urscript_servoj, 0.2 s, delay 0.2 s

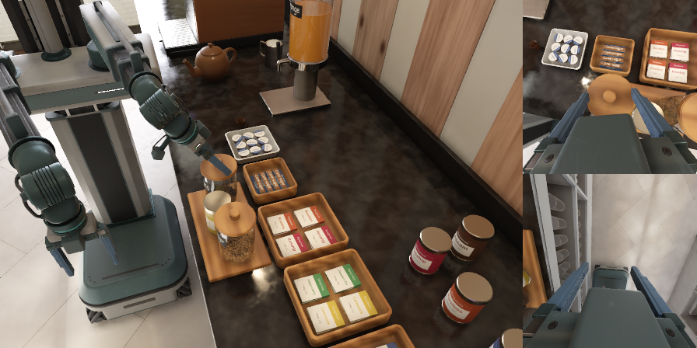R joints -20 117 178 0 -90 20, 705 65 131, 0 0 -100, 0 -100 0, 80. L joints 12 51 46 -30 -92 93, 506 388 163, -13 48 -87, 96 26 0, 80. Torso joints 780. Camera 1242 268 828, -68 22 -70, 31 95 0
servoj([-0.3449, 0.117, 0.178, -0.0002, -1.5716, 0.3450]) # right
rq_move(0) # right
servoj([0.2073, 0.051, 0.046, -0.5229, -1.6015, 1.6210]) # left
rq_move(1) # left
set_torso([0.780])

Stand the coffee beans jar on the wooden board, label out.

servoj([0.2080, 0.051, 0.046, -0.5232, -1.6024, 1.6198]) # left
set_torso([0.787])
